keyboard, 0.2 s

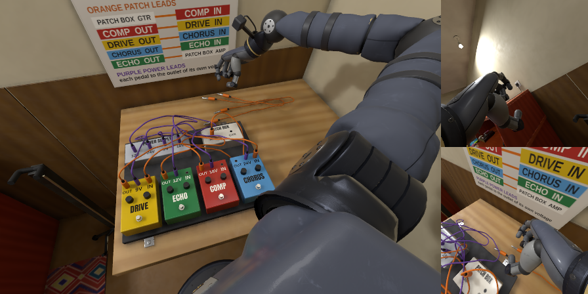R 8 379 562, -34 87 -36, -54 14 83, 27, tips 16 17 108, 16 76 109, 7 43 74, -10 40 66, -21 39 59. L -537 310 46, -62 50 60, 36 86 -35, 33, tips 15 -13 110, 15 -80 110, 7 -43 74, -10 -40 66, -21 -39 60. Base. Head -46 52. Camera 539, 0 79 62, 100 0 0

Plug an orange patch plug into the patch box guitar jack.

R> f40 x12 thumb 0 1 0 index -1 2 0
